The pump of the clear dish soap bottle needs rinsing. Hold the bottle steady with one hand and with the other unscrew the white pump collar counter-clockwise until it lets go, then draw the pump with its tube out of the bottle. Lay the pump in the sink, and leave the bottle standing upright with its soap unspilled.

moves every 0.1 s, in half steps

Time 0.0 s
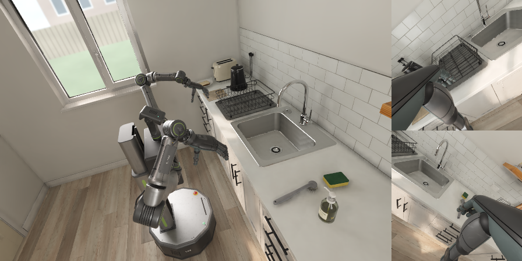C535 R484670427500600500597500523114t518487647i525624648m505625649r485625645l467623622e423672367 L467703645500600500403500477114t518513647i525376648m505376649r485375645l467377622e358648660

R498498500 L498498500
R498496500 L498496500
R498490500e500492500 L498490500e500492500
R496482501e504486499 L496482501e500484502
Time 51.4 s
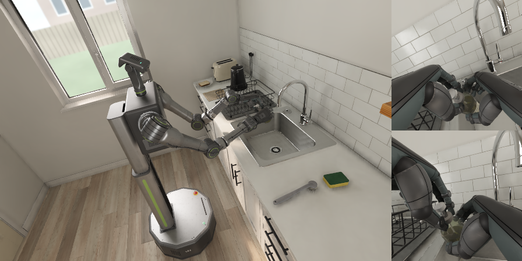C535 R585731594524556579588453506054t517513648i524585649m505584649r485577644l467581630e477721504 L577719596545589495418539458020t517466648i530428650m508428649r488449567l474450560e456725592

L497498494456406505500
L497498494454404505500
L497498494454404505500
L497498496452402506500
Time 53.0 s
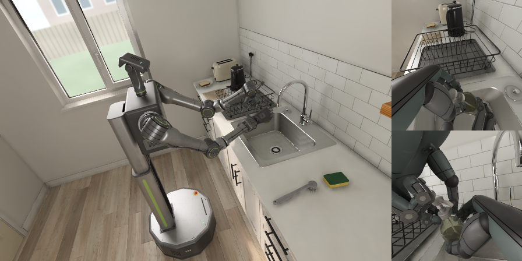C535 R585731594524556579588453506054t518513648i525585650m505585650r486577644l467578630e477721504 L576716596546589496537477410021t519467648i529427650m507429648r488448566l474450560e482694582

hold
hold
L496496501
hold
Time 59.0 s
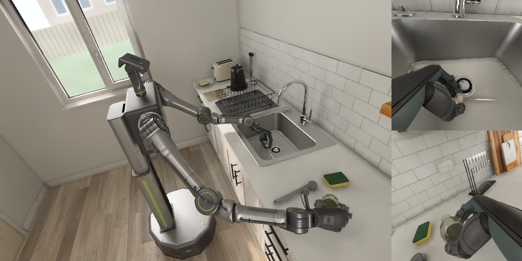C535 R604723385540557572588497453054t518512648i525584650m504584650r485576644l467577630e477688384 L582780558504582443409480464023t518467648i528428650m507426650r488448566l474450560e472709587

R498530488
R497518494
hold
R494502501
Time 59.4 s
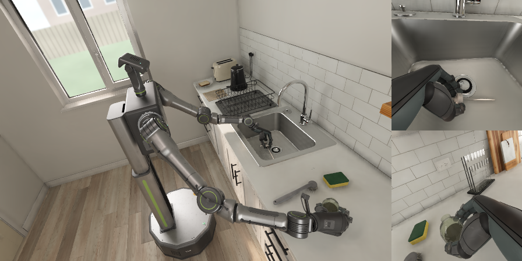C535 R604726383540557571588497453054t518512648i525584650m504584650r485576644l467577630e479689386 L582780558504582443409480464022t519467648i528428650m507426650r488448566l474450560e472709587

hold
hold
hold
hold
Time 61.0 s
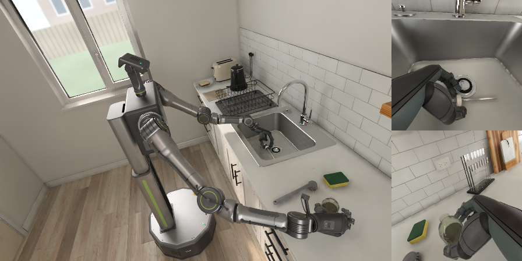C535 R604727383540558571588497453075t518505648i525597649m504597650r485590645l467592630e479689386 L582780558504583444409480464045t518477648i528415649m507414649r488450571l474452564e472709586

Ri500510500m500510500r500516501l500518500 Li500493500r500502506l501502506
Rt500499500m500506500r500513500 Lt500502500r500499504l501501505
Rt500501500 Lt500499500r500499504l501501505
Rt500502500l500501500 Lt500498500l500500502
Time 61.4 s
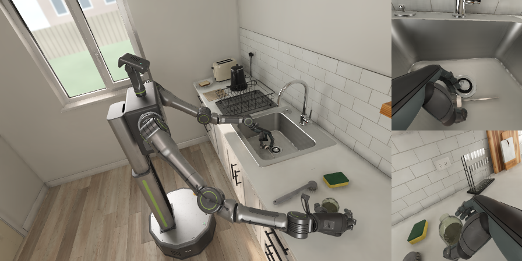C535 R604727383540558571588497453084t518503648i525605649m504605650r485605645l467606630e479689386 L582780558504583444409480464054t518481648i528410649m507409649r488451576l475454570e472709586

Rt500503500 Lr500501502l500500501
Rt500503500
R494492499t500498500i500504500m500505500r500505500l500505498 L496490499
R488484490i500505500 L495476497
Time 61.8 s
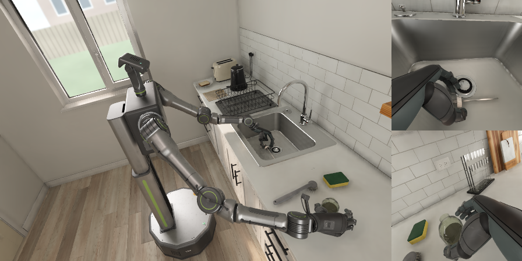C535 R604726383540558571588497453085t518504648i525607649m504607650r485608645l467609629e479689386 L582780558504583444409480464052t518480648i528410649m507409649r488452578l474454570e472709586

R482474479i500504500 L496456488
R474460464 L496436476
R465448449 L498418464
R459436436 L498404454
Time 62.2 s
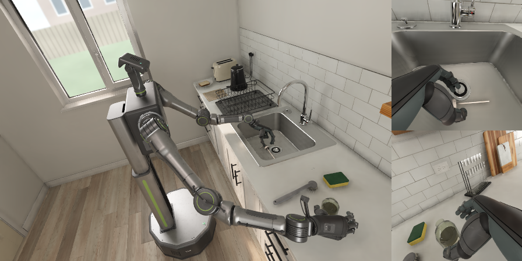C535 R600720376540558571588497453089t518502648i525610649m504609650r485610645l467612628e476686382 L582769554504583444409480463052t518480648i528410649m507409649r488452578l474454570e470711584

R456432432 L495394458
R459434436 L488386486
R465442445 L481380521
R471452458 L475380543500498500500
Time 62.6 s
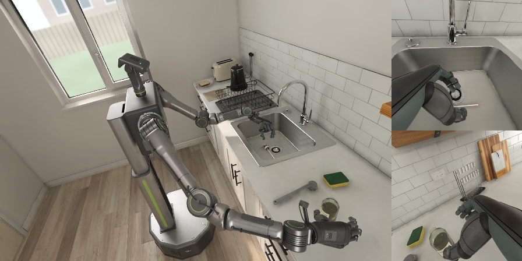C535 R594711366540558571588497453089t518502648i525610649m504609650r485610645l467612628e472678375 L581752551505583444409480463052t518480648i528410649m507409649r488452578l474454570e468713582

R477464471 L474388551500492500500
R485478484 L473400547502484500500
L477416542502480502500
L479432534504480501500
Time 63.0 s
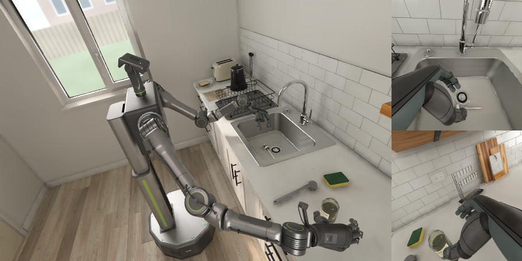C535 R592707362540558571588497453089t518502648i525610649m504609650r485610645l467612628e471675373 L577733559510583446413481454052t518480648i528410649m507409649r488452578l474454570e467714584

R496498503 L484450527504484501500
L488470516502490500500
hold
hold
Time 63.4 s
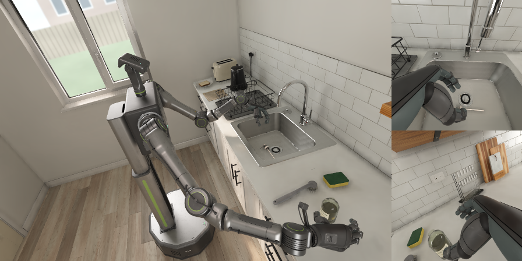C535 R592707362540558571588497453089t518502648i525610649m504609650r485610645l467612628e471675373 L575728562514584448416482449052t518480648i528410649m507409649r488452578l474454570e467715584

hold
hold
hold
R495496505 L498498502
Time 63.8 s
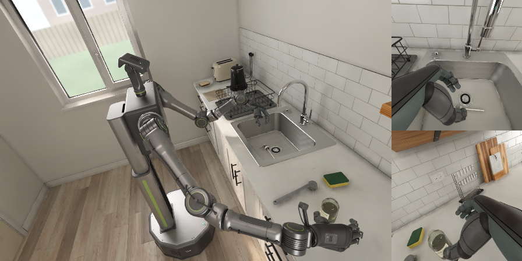C535 R592707362540558571588497453089t518502648i525610649m504609650r485610645l467612628e471675373 L575728562513584447416482449052t518480648i528410649m507409649r488452578l474454570e467714584

R495496509 L499498504
hold
hold
hold
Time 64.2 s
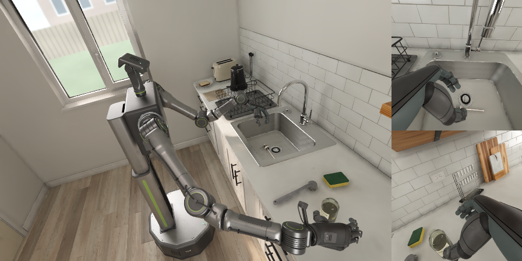C535 R592707363540558571588497453089t518502648i525610649m504609650r485610645l467612628e470675373 L576728562513584447416482449052t518480648i528410649m507409649r488452578l474454570e467714584

hold
hold
hold
hold
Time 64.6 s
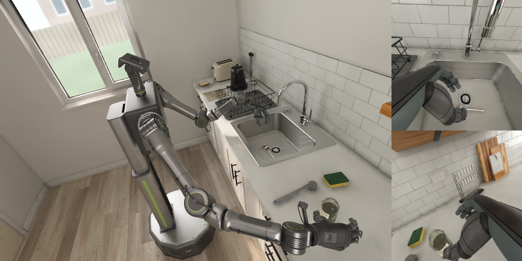C535 R592707363540558571588497453089t518502648i525610649m504609650r485610645l467612628e470675373 L576728562513584447416482449052t518480648i528410649m507409649r488452578l474454570e467714584

hold
hold
hold
hold
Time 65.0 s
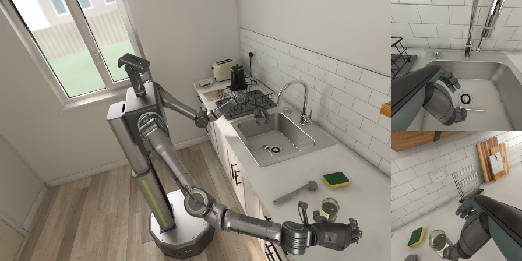C535 R592707363540558571588497453089t518502648i525610649m504609650r485610645l467612628e470675373 L576728562513584447416482449052t518480648i528410649m507409649r488452578l474454570e467714584

hold
hold
hold
hold
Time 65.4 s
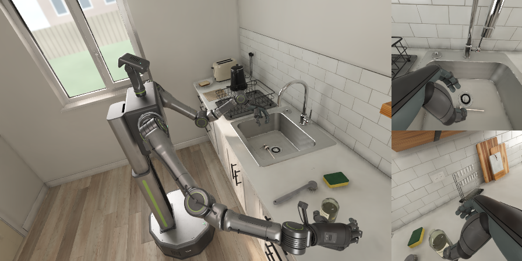C535 R592707363540558571588497453089t518502648i525610649m504609650r485610645l467612628e470675373 L576728562513584447416482449052t518480648i528410649m507409649r488452578l474454570e467714584

done
